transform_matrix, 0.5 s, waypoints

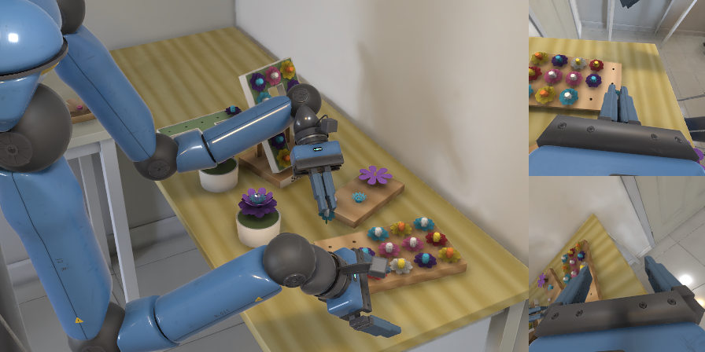R 568 -230 129, 74 18 -65, -11 -92 -38, 94. L 546 59 115, 5 -79 -61, -100 -6 0, 8. Base. Camera 252 -1011 922, 13 82 -55, 98 -17 -2
right matrix: 0.667 -0.112 0.737 0.568 -0.353 -0.918 0.180 -0.230 0.656 -0.380 -0.652 0.129; gripper: 0.094
left matrix: 0.037 -0.998 0.045 0.546 -0.610 -0.059 -0.790 0.059 0.791 0.002 -0.611 0.115; gripper: 0.008
base: 0.000 0.000 0.000

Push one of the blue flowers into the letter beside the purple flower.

right matrix: 0.667 -0.112 0.737 0.568 -0.353 -0.918 0.180 -0.229 0.656 -0.380 -0.652 0.129
left matrix: 0.346 -0.814 0.466 0.476 -0.486 -0.581 -0.653 0.203 0.803 -0.001 -0.596 0.182
